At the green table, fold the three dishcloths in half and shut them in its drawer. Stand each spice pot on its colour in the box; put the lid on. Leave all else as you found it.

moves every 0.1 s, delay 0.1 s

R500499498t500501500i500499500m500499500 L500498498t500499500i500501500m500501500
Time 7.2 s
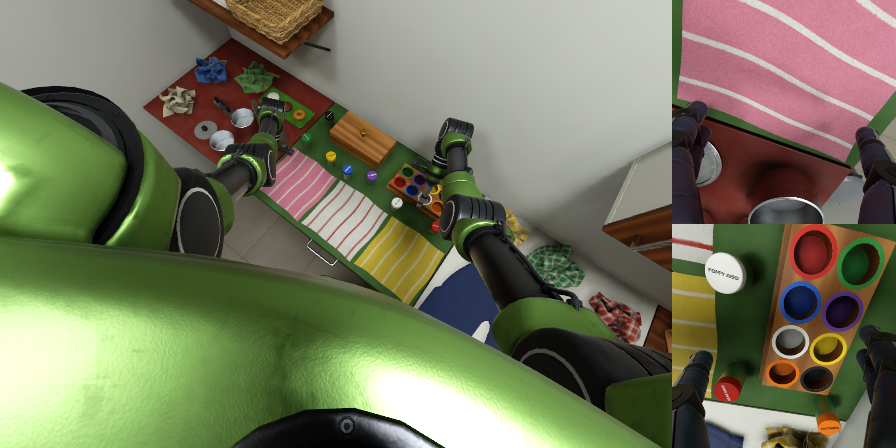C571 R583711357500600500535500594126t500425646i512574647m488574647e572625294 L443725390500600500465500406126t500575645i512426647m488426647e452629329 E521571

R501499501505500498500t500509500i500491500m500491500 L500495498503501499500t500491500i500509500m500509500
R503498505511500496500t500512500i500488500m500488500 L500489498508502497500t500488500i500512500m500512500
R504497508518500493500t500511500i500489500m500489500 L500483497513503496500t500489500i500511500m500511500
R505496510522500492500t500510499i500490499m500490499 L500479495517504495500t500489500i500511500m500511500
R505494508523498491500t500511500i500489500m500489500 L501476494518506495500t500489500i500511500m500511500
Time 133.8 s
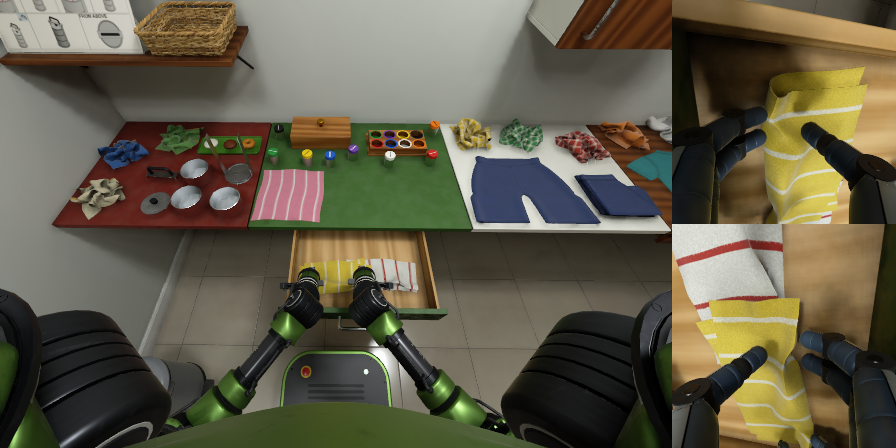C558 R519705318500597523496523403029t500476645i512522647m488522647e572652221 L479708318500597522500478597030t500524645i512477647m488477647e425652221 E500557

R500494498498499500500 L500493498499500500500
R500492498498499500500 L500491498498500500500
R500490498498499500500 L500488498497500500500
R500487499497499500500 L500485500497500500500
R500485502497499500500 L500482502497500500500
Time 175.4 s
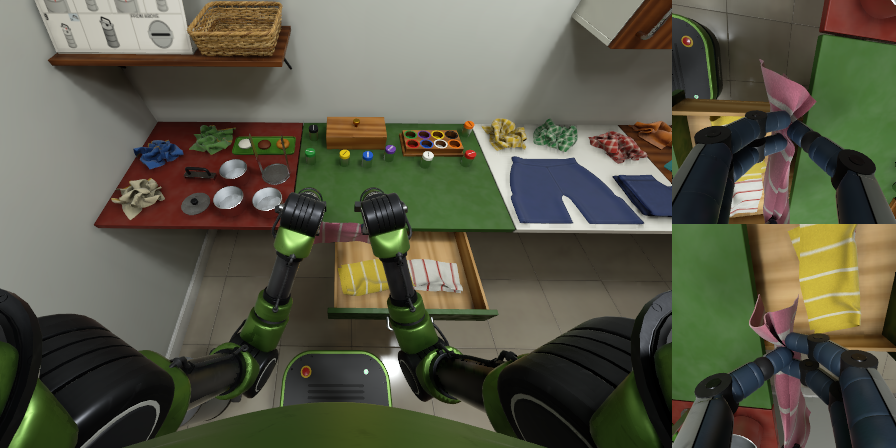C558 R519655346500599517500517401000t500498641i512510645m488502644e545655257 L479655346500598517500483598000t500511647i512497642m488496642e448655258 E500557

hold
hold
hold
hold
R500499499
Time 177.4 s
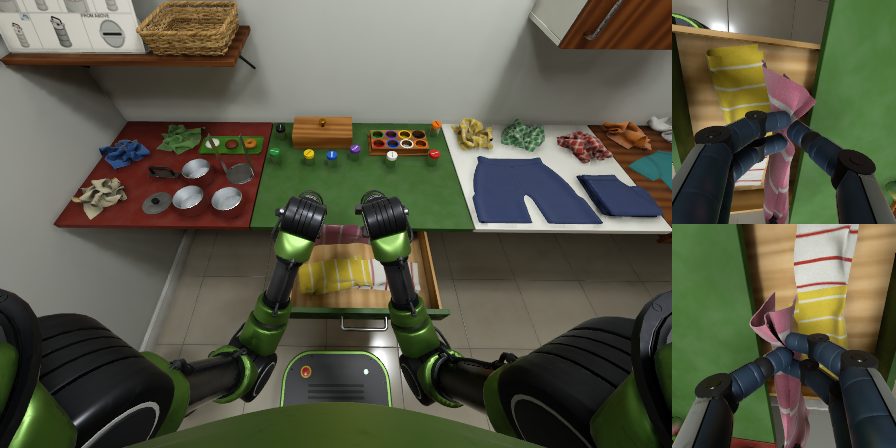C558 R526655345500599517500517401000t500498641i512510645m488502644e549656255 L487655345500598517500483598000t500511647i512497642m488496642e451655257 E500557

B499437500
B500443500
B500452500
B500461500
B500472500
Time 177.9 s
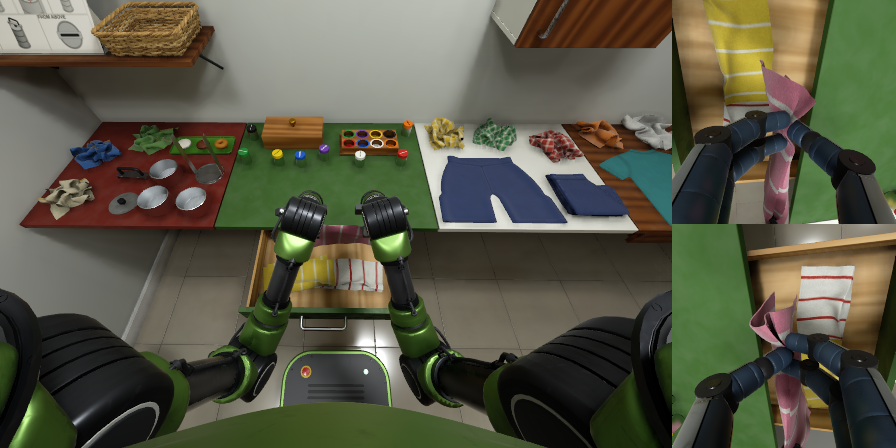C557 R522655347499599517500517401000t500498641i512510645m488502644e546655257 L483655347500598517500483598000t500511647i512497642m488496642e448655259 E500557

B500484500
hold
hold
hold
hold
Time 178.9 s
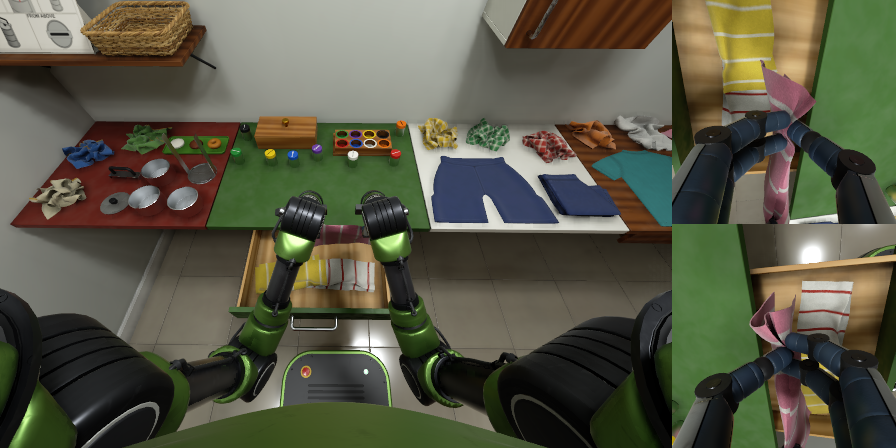C557 R523655347500599517500517401000t500498641i512510645m488502644e549655257 L483655347500598517500483598000t500511647i512497642m488496642e451655259 E500557

hold
hold
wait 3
R500504500501500500500 L500504501501500500500
R499509502 L499509502
R499517505502500500500 L499517505502500500500
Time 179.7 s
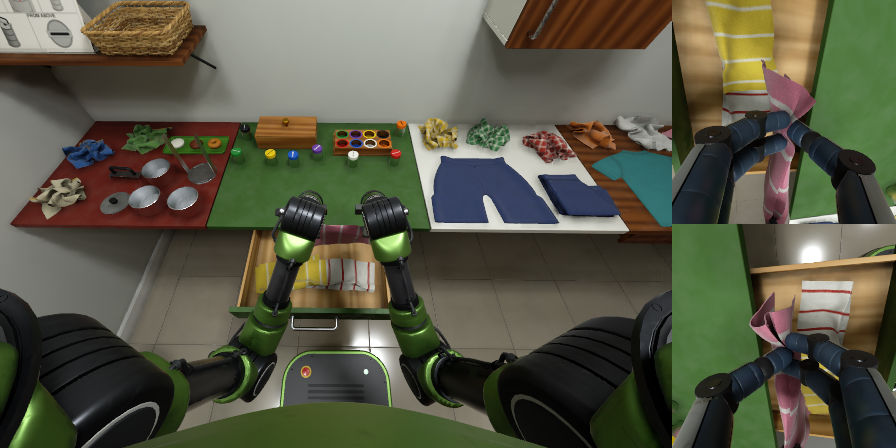C557 R523655347500599517500517401000t500498641i512510645m488502644e550655257 L483655347500598517500483598000t500511647i512497642m488496642e451655259 E500557

R499523507503500500500 L498523507503500500500
R499528508504500500500 L498527508504500500500
R499529509505500500500 L498529509505500500500
R499530508505500500500 L498530509505500500500
R498529509505500500500 L498530509505500500500
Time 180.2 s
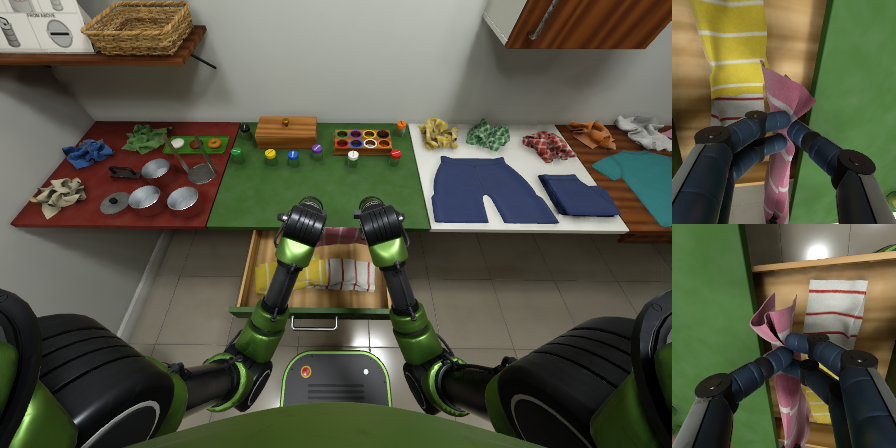C557 R522664350500598521500521402000t500498641i512510645m488502644e552656252 L483664350500598521500479598000t500511647i512497642m488496642e449655254 E500557

R499530508504500500500 L498530508504500500500
R499529508504500500500 L498529508504500500500
R499527506504500500500 L499527506504500500500
R499525503504500500500 L499525503504500499500
R499523500504500500500 L500522500504500500500
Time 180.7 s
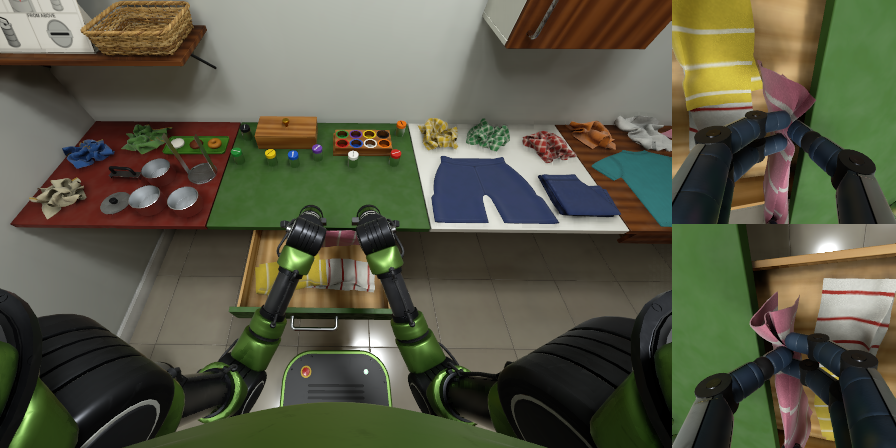C557 R522674353500597526500526403000t500498641i512510645m488502644e554656248 L482674353500597526500474597000t500511647i512497642m488496642e446656249 E500557

R500520497504500500500 L500520497504500500500
R500518495504500500500 L500518495504500500500
R501517494504500500500i500484493 L500517494504500500500
R500515492504500500500 L499515492503500500500
R500513491 L499512491503500500500
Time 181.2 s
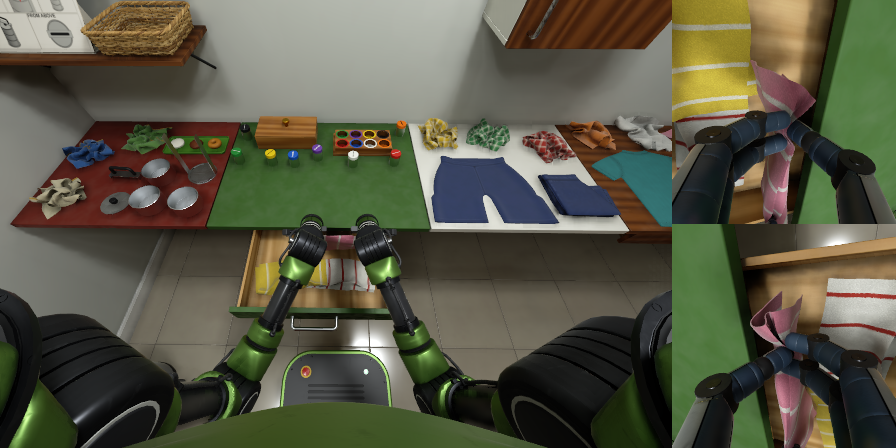C557 R522683353500595531500531405000t500498641i512510645m488502644e556656243 L482684353500595531500469595000t500511647i512497642m488496642e444656245 E500557

R500510489503500500500t500515492 L499510489503500500500
R500508488503500500500 L500508488503500500500
R500507486503500500500 L500507487503500500500
R500506486503500500500i500483492 L500507486503500500500
R500507486 L500507487
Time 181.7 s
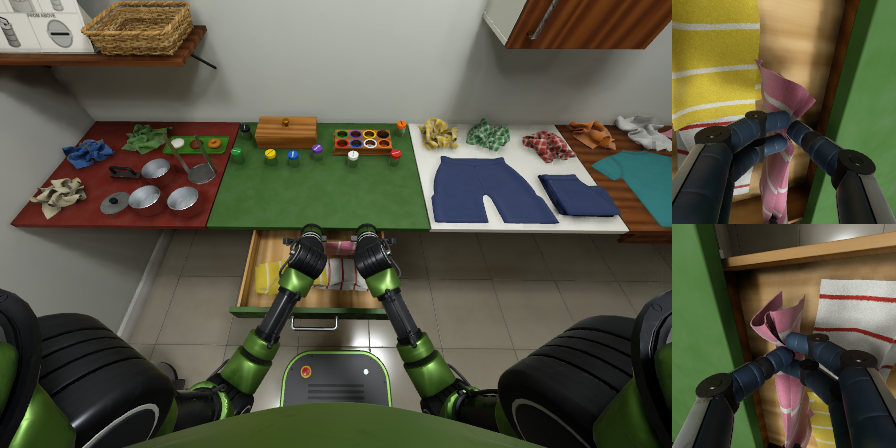C557 R522688350500594535500535406000t500498641i512510645m488502644e559656237 L482688350500594535500465594000t500511647i512497642m488496642e441656239 E500557

R500507487502500500500 L500507486502500500500
R500508487502500500500 L500507487
R500508487 L500508486502500500500
R500509486 L499509486
R500509486501500500500 L500509486
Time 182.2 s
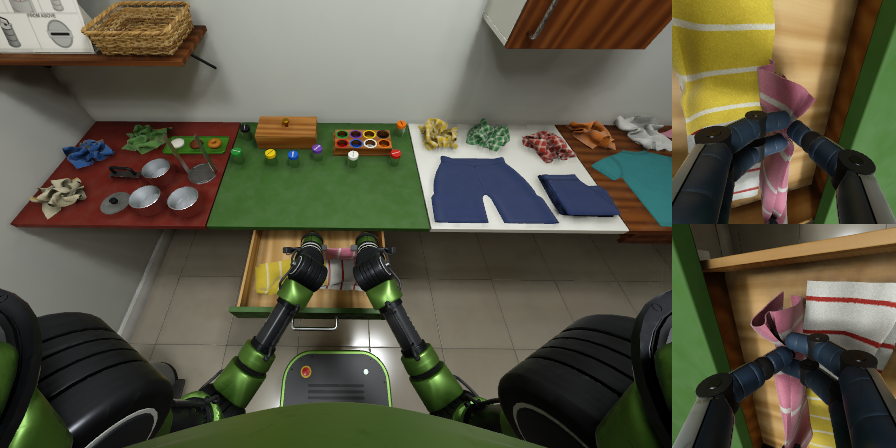C557 R522691345500593537500537407000t500498641i512510645m488502644e562655232 L482691345500593537500463593000t500511647i512497642m488496642e438655235 E500557

R500509486 L500510486
R501510486 L500510487
R500510487501500500500 L499510487501500500500
R500510487 L499509487
R500509487 L500509487
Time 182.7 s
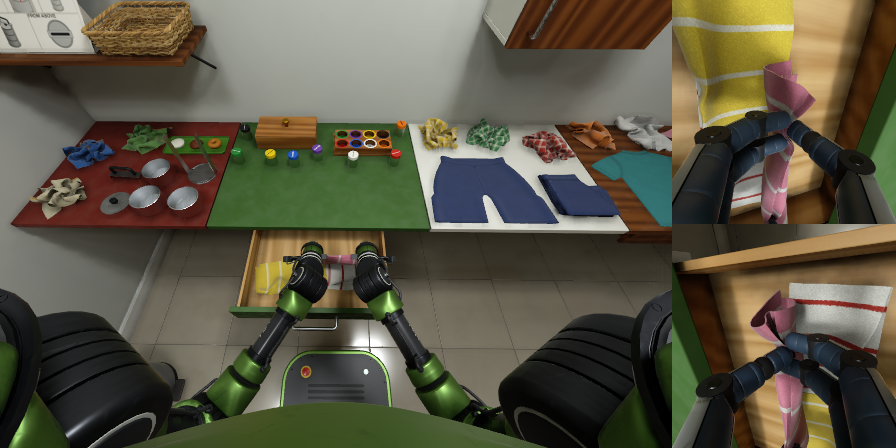C557 R522695340500592538500538408000t500498641i512510645m488502644e565654228 L482695340500592538500462592000t500511647i512497642m488496642e434654231 E500557

R500509487 L500509487
R500509487 L500509487
R500509488 L500508488
R500508488 L500507489
R500507489499500500500 L500507489499500500500
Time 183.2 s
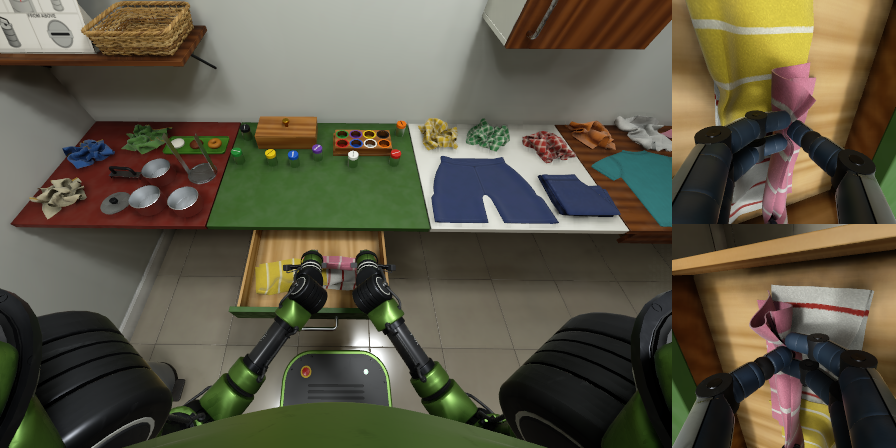C557 R522698335500592539500539408000t500498641i512510645m488502644e568653225 L482698335500592539500461592000t500511647i512497642m488496642e431653228 E500557

R501507489 L499507489
R500507489 L500507489
R500507489499500500500 L500507489499500500500
R500507489 L500507489
R500507489499500500500 L499507489499500499500
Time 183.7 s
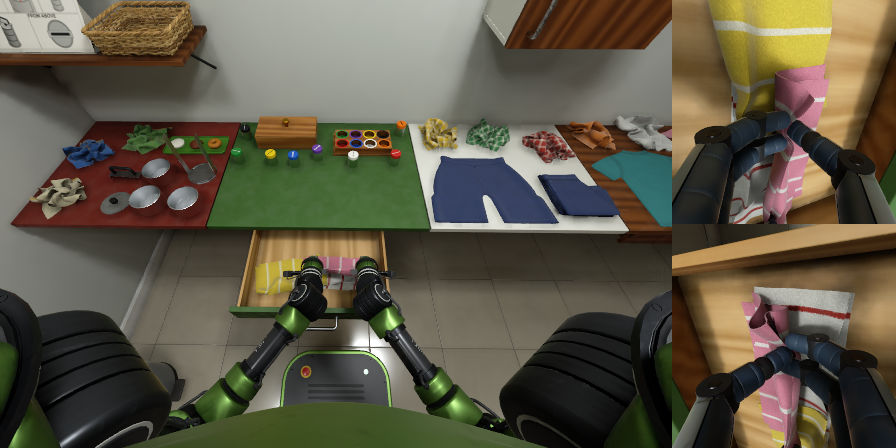C557 R522701331500593538500538407000t500498641i512510645m488502644e570652223 L482701331500592538500462592000t500511647i512497642m488496642e429653226 E500557

R500507489 L499507489499500500500
R500507489499500500500 L500507489499500500500
R500507489 L500507489499500500500
R500506491499500500500 L500506491
R500504493 L500505492499500500500
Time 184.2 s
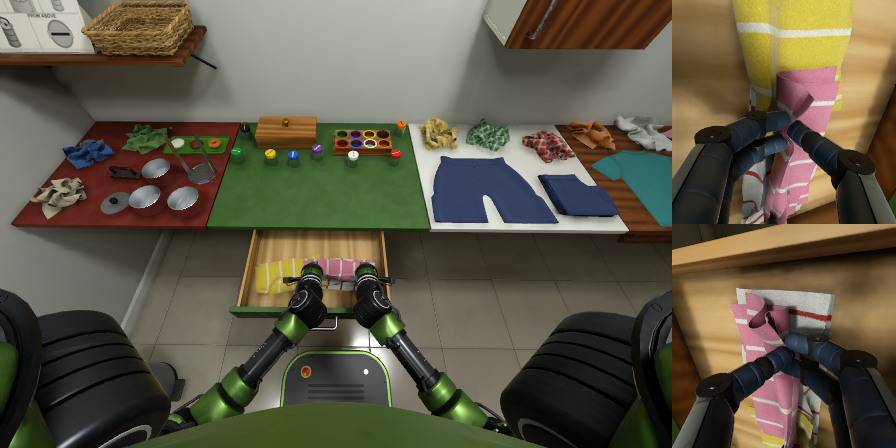C557 R522704327500593537500537407000t500498641i512510645m488502644e572651221 L482704327500593537500463593000t500511647i512497642m488496642e427652225 E500557

R500502495
hold
hold
hold
hold
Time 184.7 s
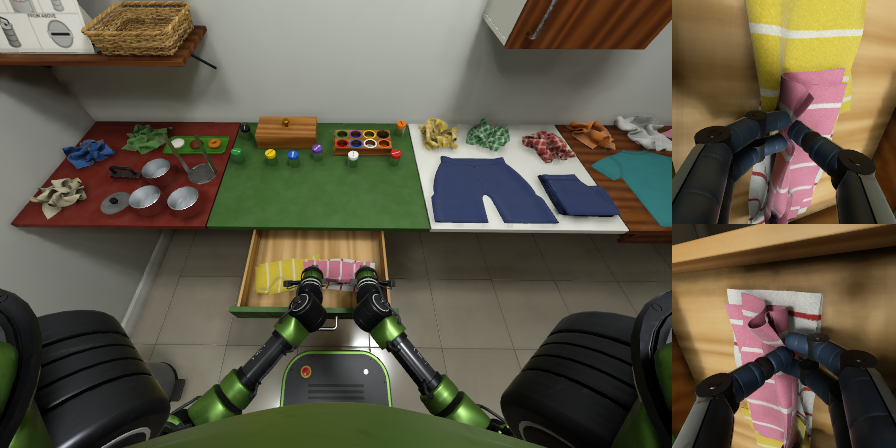C557 R521705325500593536500536407000t500498641i512510645m488502644e574651221 L482706325500593536500464593000t500511647i512497642m488496642e426652224 E500557

hold
hold
L500500500
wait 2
R501500499499500500500 L500500499499500500500
R501500497 L500499498
R500500495497500500500 L500499496498500500500
R500500494497500500500 L499499494497500500500
R500500493496500500500 L499500493496500500500
R500499493496500500500 L500500492496500500500
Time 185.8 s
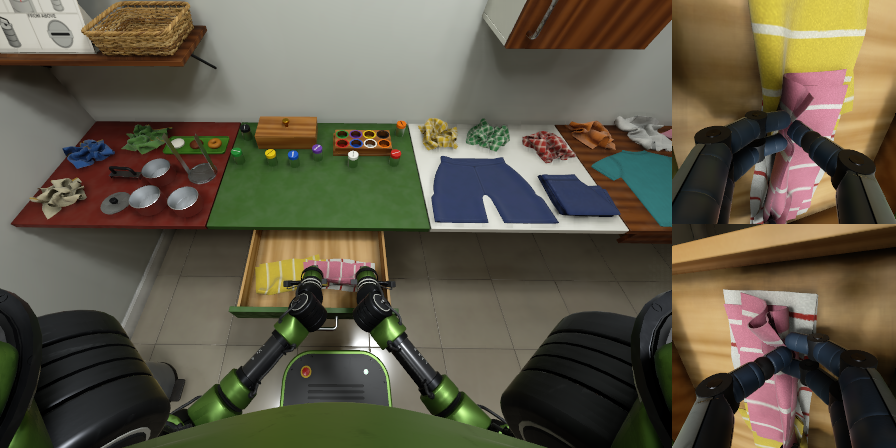C557 R522706324500594534500534406000t500498641i512510645m488502644e574651220 L482705325500594534500466594000t500511647i512497642m488496642e426652224 E500557

R500499492496500500500 L500500492496500500500
R500499492496500499500 L500499492496500500500
R500500493 L500499493
R500500495497500500500 L500499495497500500500
hold
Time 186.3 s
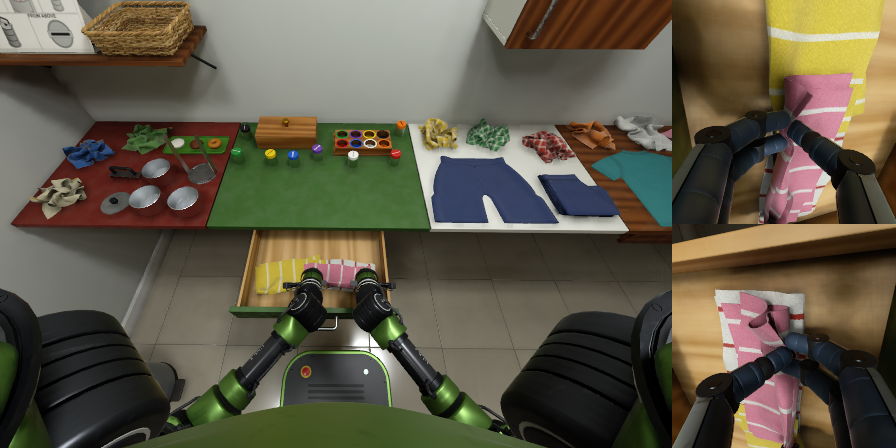C557 R522705321500596529500529404000t500498641i512510645m488502644e574651220 L482706322500596529500471596000t500511647i512497642m488496642e425652224 E500557

hold
R500499499
hold
hold
Rt500513493i500485493m500489494 Lt500508499i500484506m500484505
R500499499499500500500t500500499i500495497m500500498 L500499499499500500500t500516498i500475506m500475505
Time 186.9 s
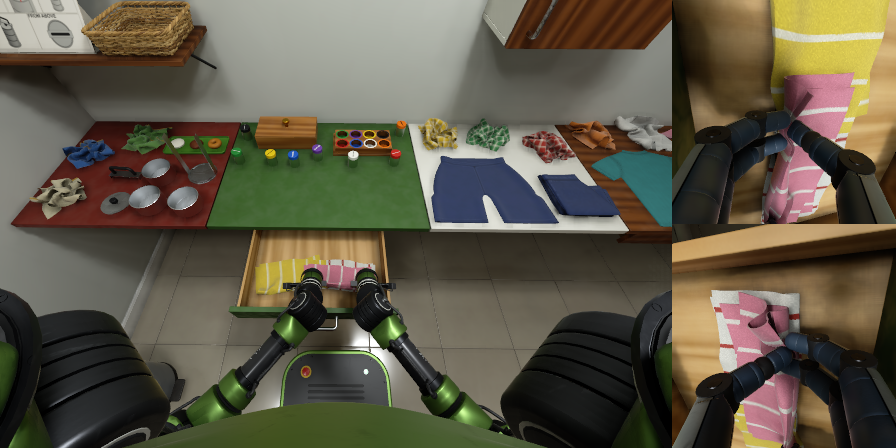C557 R522705321500596527500527404000t500498641i512510645m488502644e574650220 L482705321500596528500472596000t500511647i512497642m488496642e425652224 E500557

R500498499t500485503i500507500m500514501 L500498499t500517498i500476505m500475505
R500497499498500500500t500479504i500513501m500516502 L500497499498500500500t500508500i500490501m500490501
R500498500498500500500t500479504i500514502m500517502 L500497499498500500500t500501500i500500499m500500499
R500498500498500500500t500489502 Lt500498501m500504499
R500498500498500500500i500503501m500506501 L500498500498500500500
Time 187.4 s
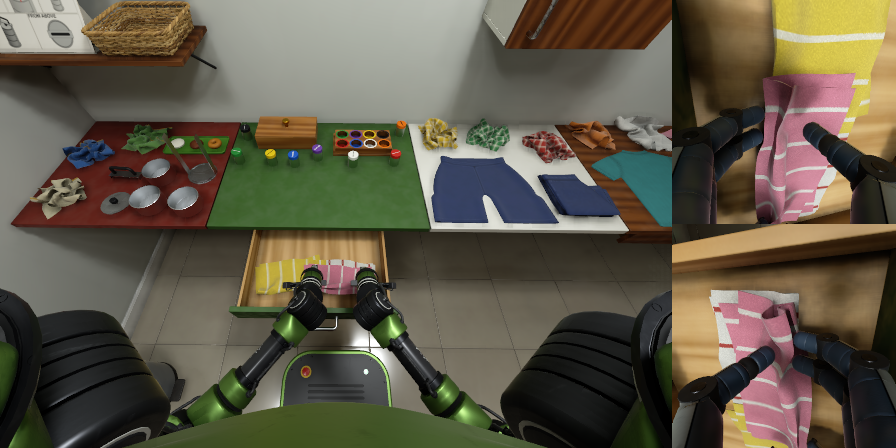C557 R522705321500597526500526403020t500480645i512519646m488516646e574651220 L482705321500597526500474597034t500525645i512475647m488474647e426652224 E500557

R500497499498500500500i500501500 L500498500498500500500
R500497499498500500500 L499497500498500500500i500501500
hold
R500498500499500500500 L500498499
L500499499499500500500
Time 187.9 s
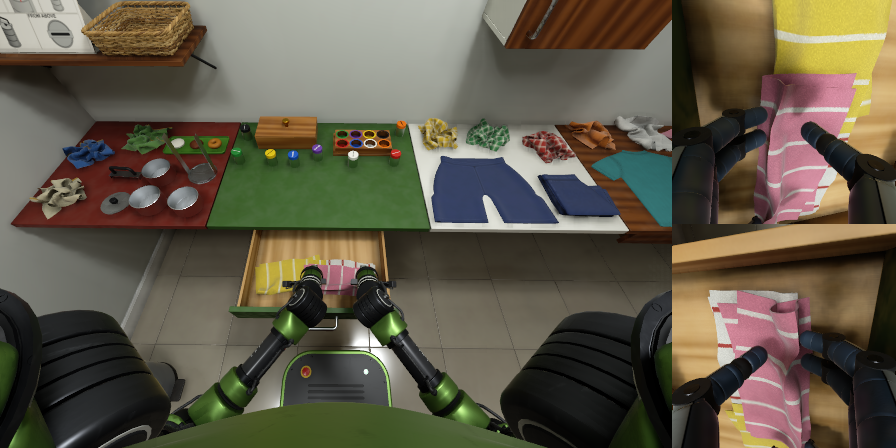C557 R522704320500597523500523403029t500476645i512522646m488522647e573651221 L482704321500597523500477597030t500524646i512477647m488477646e426652225 E500557

hold
hold
hold
hold
R500498499499500500500 L500498500
R499496498 L500496499499500500500
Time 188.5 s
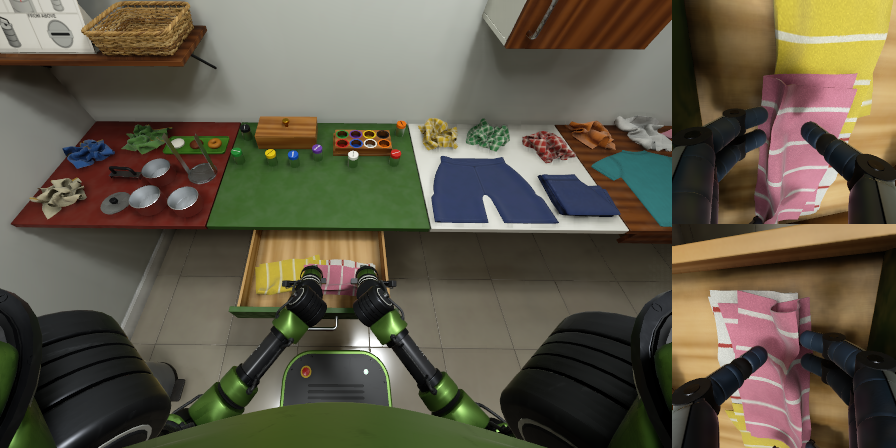C557 R522704320500597523500523403029t500476645i512523646m488522647e572651221 L482704321500597522500478597030t500524646i512477647m488477646e427652225 E500557

R499493498498500500500 L500492498498500500500
R500490498497500500500 L500490497497500500500
R500488498497500500500 L500488497497500500500
R500487498497500500500 L500486498497500500500
R500484499497500500500 L500484500497500500500
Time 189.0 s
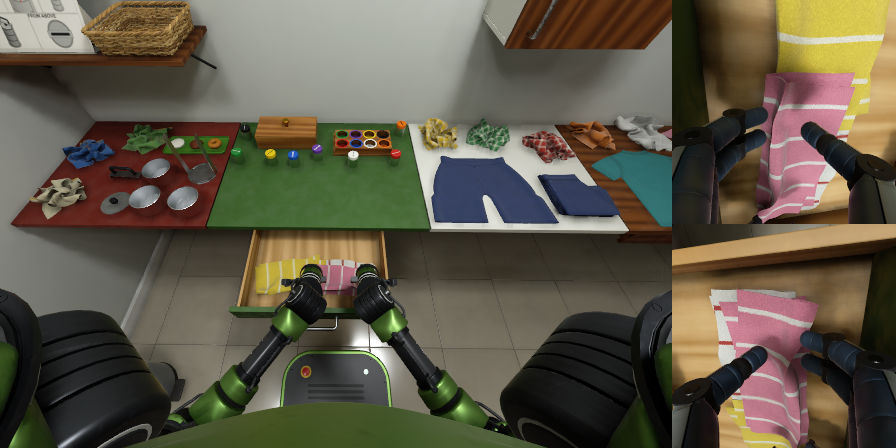C557 R522701320500598520500520402029t500476645i512523646m488522647e572651221 L482701320500598520500480598030t500524646i512477647m488477646e427652225 E500557

R500481501496500500500 L500481502497500500500
R500476505 L500476505496500500500
R500472507497500500500 L500472507
R500468510 L500468510497500500500
R500465512498500500500 L500465512
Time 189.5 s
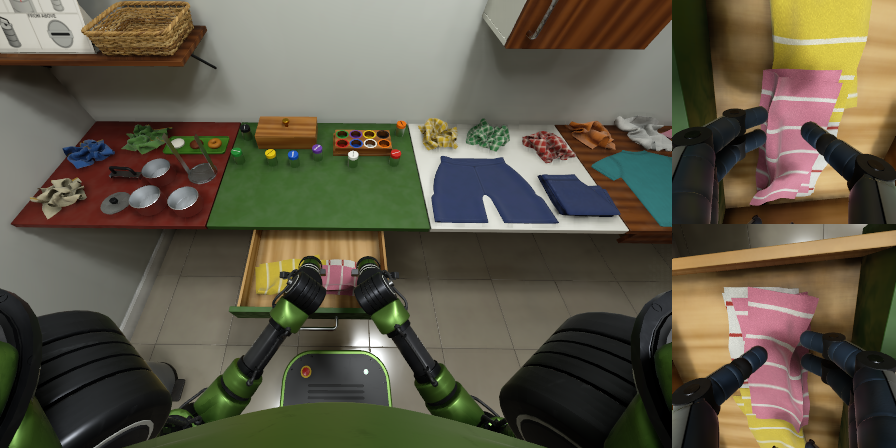C557 R522694321500599516500516401029t500476645i512523646m488522647e569652224 L482694321500599516500484599030t500524646i512477647m488477646e430653227 E500557

R500461514 L500462514
R500460515 L500460515
R500464514 L500464514
R500471511 L500471511
R500481507 L500481507
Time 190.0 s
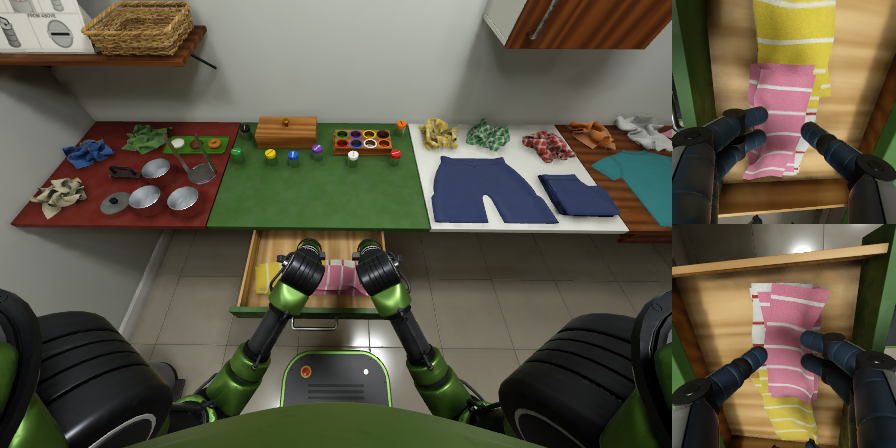C557 R521678327500599514500514401029t500476645i512523646m488522647e563654230 L482678327500599514500486599029t500524646i512477647m488477646e436655233 E500557

hold
hold
hold
hold
R500500493503500499500t500504500i500496500m500496500 L497497501500499500500
R499501484506500499500t500505500m500495500 L493494502501498500500
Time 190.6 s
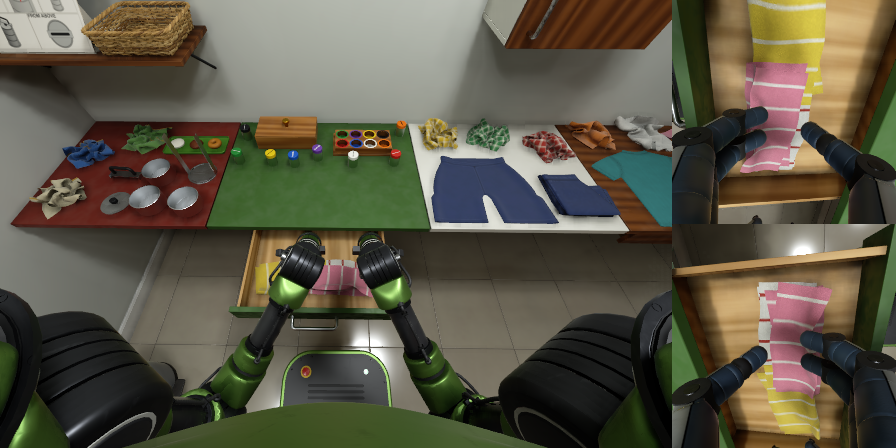C557 R522675328500599514500514401029t500476645i512523646m488522647e561655233 L482675328500599514500486599029t500524646i512477647m488477646e438655236 E500557

R498503472510500500500t500505500i500495500m500495500 L487489504501497499500
R497504463513500500500t500505500i500495500m500495500 L482485505502497499500
R496504457516500500500t500505500i500495500m500495500 L479483506502496499500
R496505454517500500500t500505500i500495500m500495500 L478483508502496500500
R496506454518500500500t500505500i500495500m500495500 L478482509502495500500
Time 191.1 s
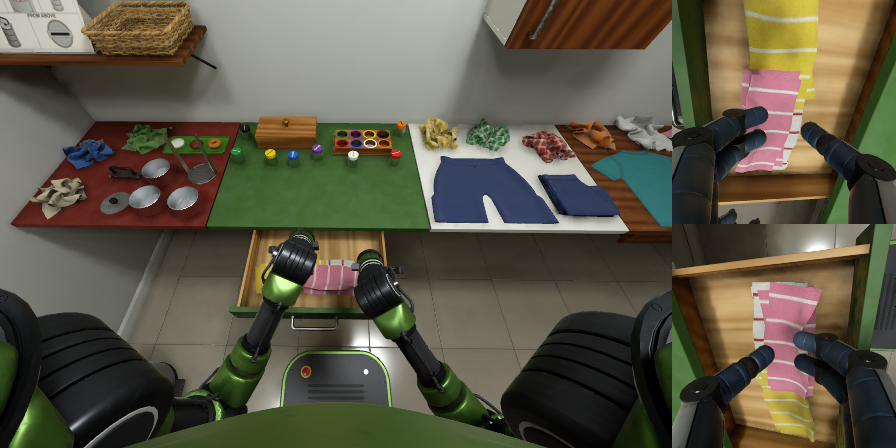C557 R521676318501596526500526404015t500484645i512516646m488515647e573651223 L477671330501599515497485599029t500524646i512477647m488477646e439655236 E500557

R496508456518500500500t500504500i500495500m500496500 L477482510502495500500
R496512458518500500500t500506498i500496499m500495498 L477482511502494499500
R495517461518499501500t500501500i500498500m500499500 L476481513502494499500
R494523463518499501500 L476481515502493499500
R493527466518499501500 L475481516502492499500
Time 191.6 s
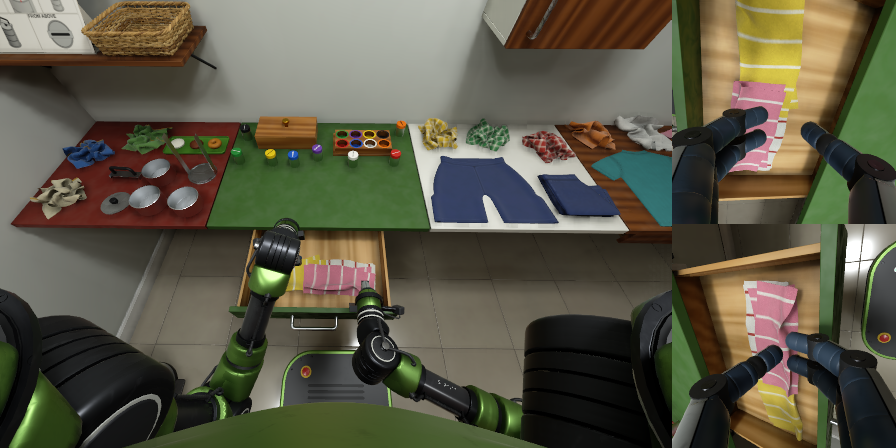C557 R519680302501588548500548412002t500490645i512510646m488509646e598643229 L468664334501598518490482598029t500524646i512477647m488477646e441656238 E500557

R493529470517500501500 L476482517502492499500
R493530475515500501500 L477484516502492498500
R494530482512500500500 L480486515502493499500
R496530489510500500500 L483488514501494499500
R497530494508500500500 L485489513501494499500
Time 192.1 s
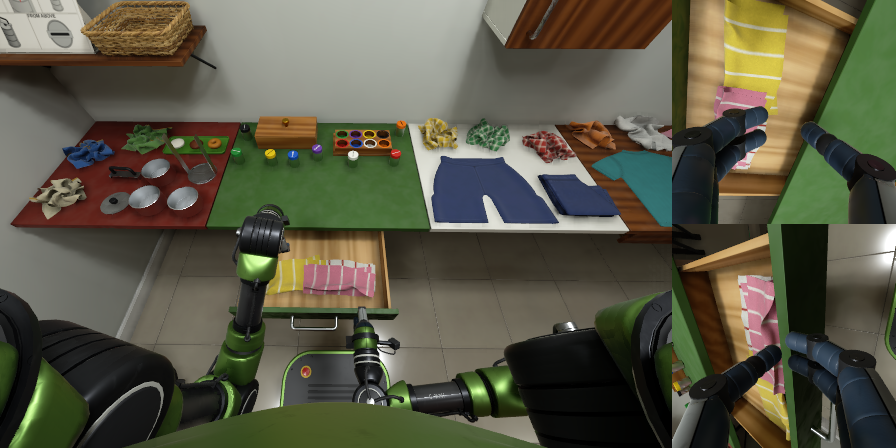C557 R517691291500575567500567425004t500489645i512510646m488510647e600644251 L459658341501598520479480596029t500524646i512477647m488477646e444656244 E500557

R498531498507500500500 L486490512500495499500
R498531499506500500500 L487491511500495499500
R498530500506500500500 L487491511500495499500
R498526500506500500500 L489492510500495499500
R498520500 L491494508
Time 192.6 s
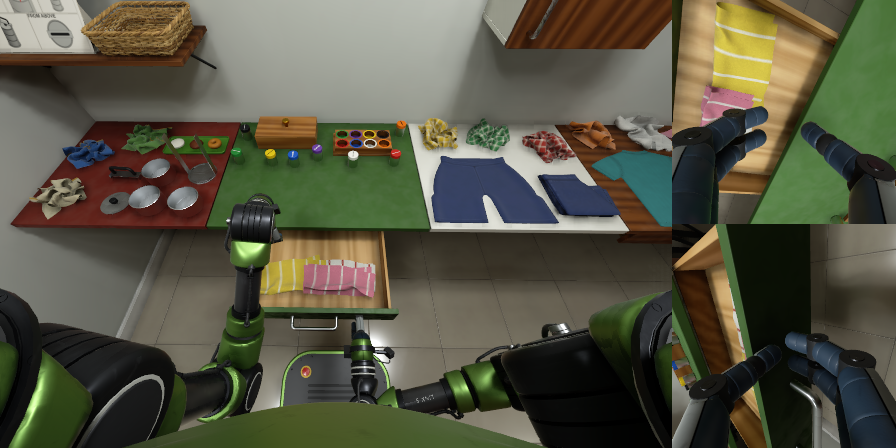C557 R516702290500568573500573432004t500489645i512510646m488510647e594647254 L455654345501598521473480594029t500524646i512477647m488477646e445656251 E500557

R499513500503500500500 L494496505
hold
hold
hold
hold
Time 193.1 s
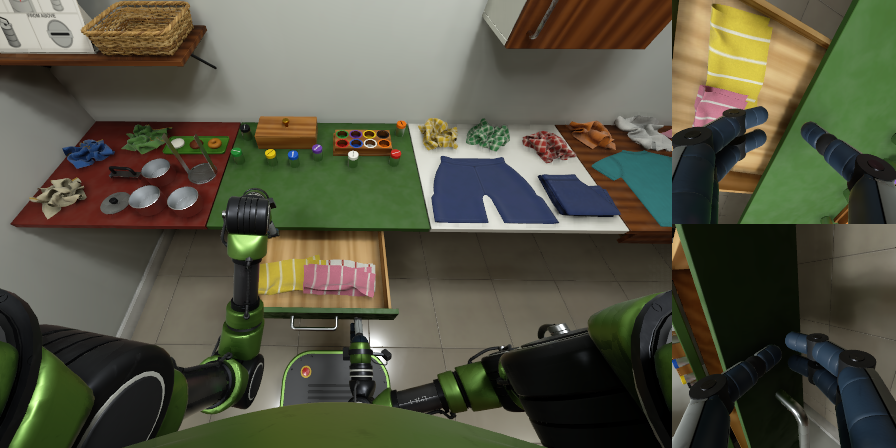C557 R516708291500564577500577436004t500489645i512510646m488510647e591648253 L452653348501598520469481593029t500524646i512477647m488477646e446656254 E500557

R500499501
R500500503
R500500505
R500500507
R500500509501500500500
R500500511
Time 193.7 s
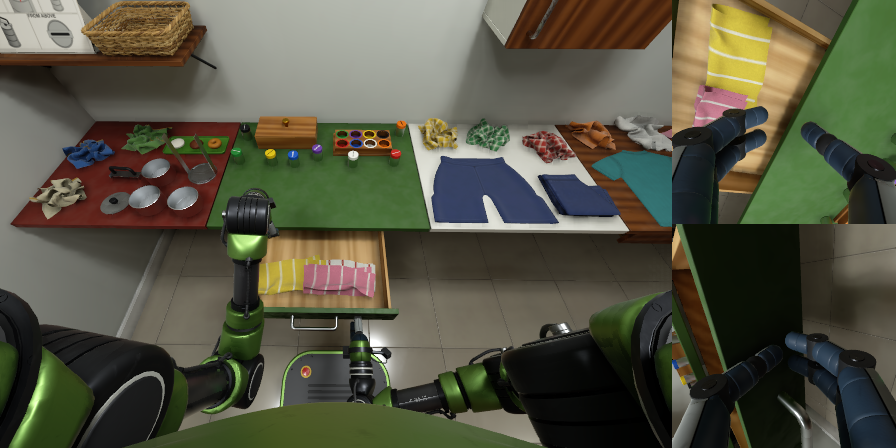C557 R516708292500564577500577436002t500491644i512510646m488510647e591648252 L452653348501598521469481593029t500524646i512477647m488477646e446656254 E500557

R500501512t500495502
R500502513501500499500t500494503
R500502515t500493503
R500502518502500500500t500492503
R500502523502500500500t500492503
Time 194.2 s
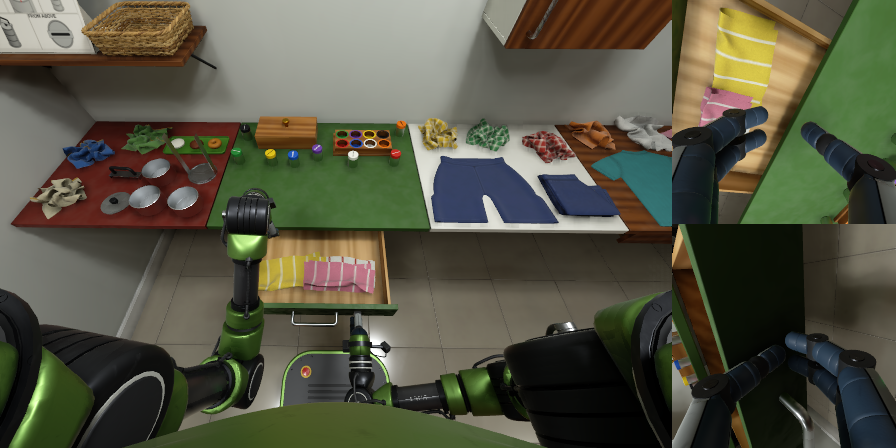C557 R515708296501563578500578437001t500492644i512510646m488510647e592648249 L452653348501598521469481593029t500524646i512477647m488477646e446656255 E500557

R500502527503500500500t500492503
R500502530503500500500t500492503
R500502532504500500500t500491504
R500502532504500500500
R499502533504499500500
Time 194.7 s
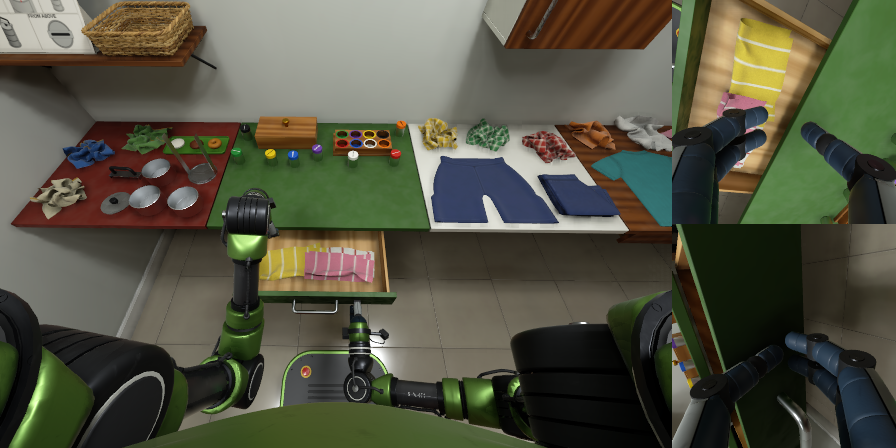C557 R516709306501560580500580440003t500490645i512510646m488510647e591649241 L452653348500598521469480593029t500524646i512477647m488477646e446656255 E500557

R499502533504499500500t500492503
R499502533504500500500
R499502533504500500500
R499501533504500500500t500493502
R499502533504500500500
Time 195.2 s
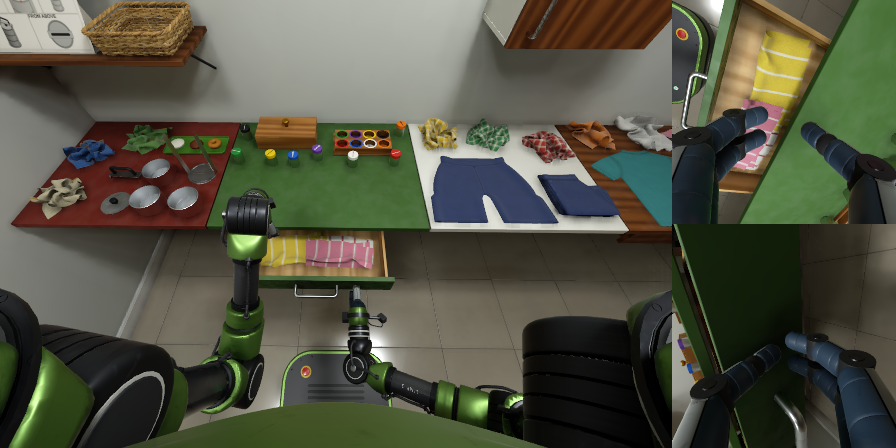C557 R516709318501556583500583444005t500488646i512510646m488510647e584650233 L452652348500598521469480593029t500524646i512477647m488477646e446656255 E500557

R499501533504500500500
R499502533504500500500
R499501533504500500500t500494501
R499502534504499500500
R499501534504499500500t500495501
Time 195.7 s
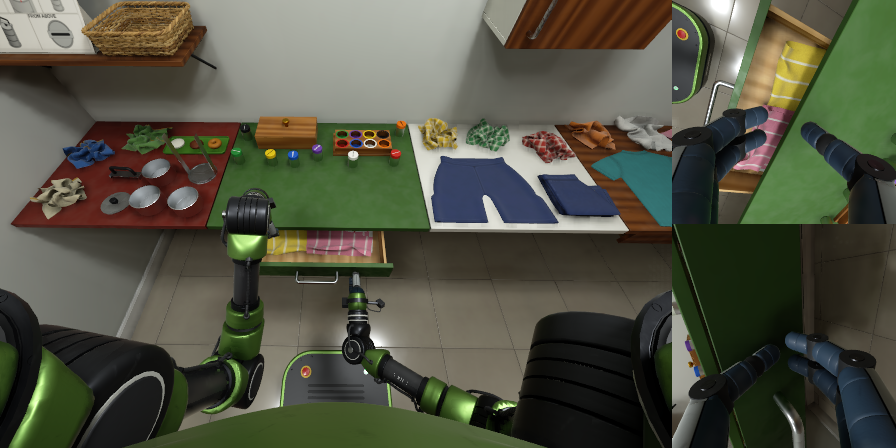C557 R516710330501552586500586448006t500488646i512510646m488510647e576652230 L452653348500598521469480593029t500524646i512477647m488477646e446656255 E500557

R499502534504500501500t500495502
R499502534504500501500
R498502534504500500500t500496502
R499501534504500500500
R499501533504500500500
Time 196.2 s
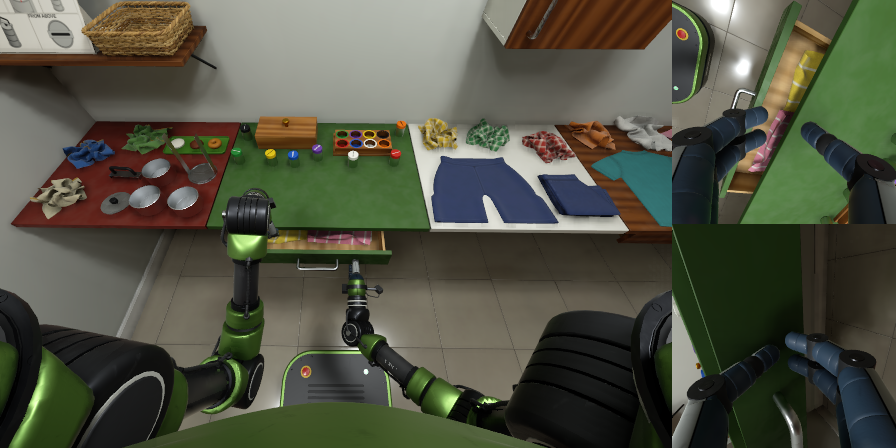C557 R516710342500547588500588453006t500487646i512510646m488510647e567654233 L452653348501598521469480593029t500524646i512477647m488477646e446656255 E500557

R499501532504500500500t500496502
R499501530t500496502
R499501527502500500500t500497502
R499501523
R499500519501500500500
